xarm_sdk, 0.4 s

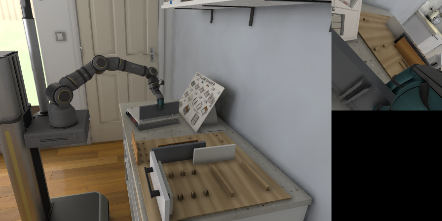R 594 77 115, 0 1 -100, 20 -98 -1, 11, tips 13 27 104, 18 50 105, 4 50 105. Base. Camera 303 -1212 627, 23 90 -37, 97 -24 2
arm.set_servo_cartesian([593.8, 77.3, 115.4, -179.5, 0.0, 11.6])
arm.set_gripper_position(115)
arm.move_thumb(12.9, 26.8, 104.3)
arm.move_index(18.1, 50.1, 105.4)
arm.move_middle(3.7, 50.5, 105.1)
base.move(0.0, 0.0, 0.0)

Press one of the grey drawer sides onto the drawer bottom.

arm.set_servo_cartesian([593.3, 77.4, 115.3, -179.4, 0.0, 11.6])
arm.set_gripper_position(0)
arm.move_thumb(14.4, 43.6, 98.3)
arm.move_index(17.3, 39.9, 101.8)
arm.move_middle(3.9, 44.1, 102.3)
base.move(0.1, 0.1, 0.0)
